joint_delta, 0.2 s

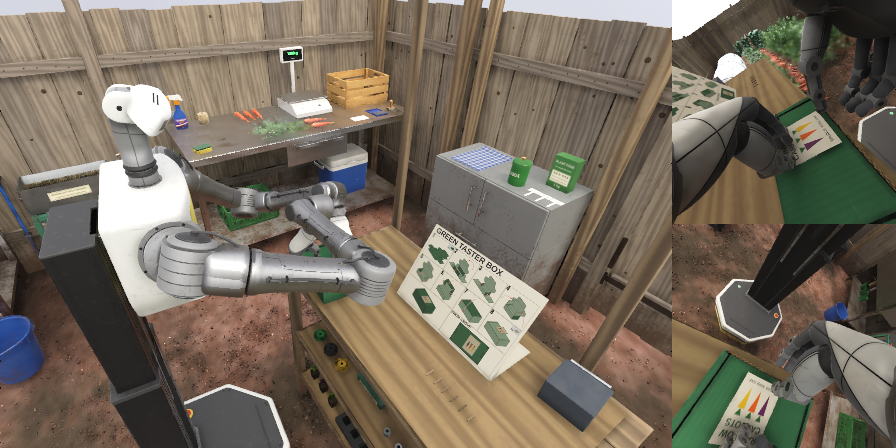R joints 68 27 -75 116 84 -78 -77, 460 62 992, 38 13 -91, -92 14 -36, 25, tips 15 30 134, 25 71 135, 6 71 135, -11 72 131. L joints 37 28 -33 102 76 -87 -33, 561 75 965, -14 -1 -99, 1 100 -1, 17, tips 16 -34 134, 25 -67 136, 6 -68 136, -12 -68 131. Torso joints 853. Base. Camera 97 -836 1822, 37 73 -57, 89 -45 0

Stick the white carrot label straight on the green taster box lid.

R495573519567524491496518t498491500i500509500m500510500r500509500 L492512495558488488536506t500500500i500500500m500487504 B500500500
